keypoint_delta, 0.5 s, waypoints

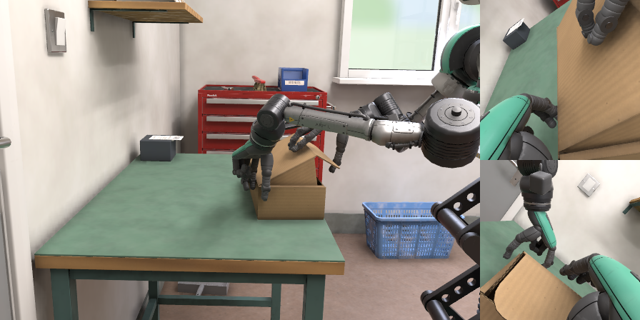R 188 244 1104, -48 87 -4, -87 -49 -12, 96, tips 16 -9 123, 21 104 125, 4 106 125, -12 107 122, -28 104 102. L 45 305 1025, 0 100 0, 38 0 -92, 70, tips 15 -4 124, 24 -89 126, 6 -89 125, -10 -41 66, -22 -39 60. Base. Camera 1152, 0 22 97, 100 -2 0

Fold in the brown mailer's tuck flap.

R480498498497500500498498500t500502501i500502500m500500500r500499500l500500500 L500500501498500502501501493t500501500i500500500m500500500r500501500l501500500 B500500500
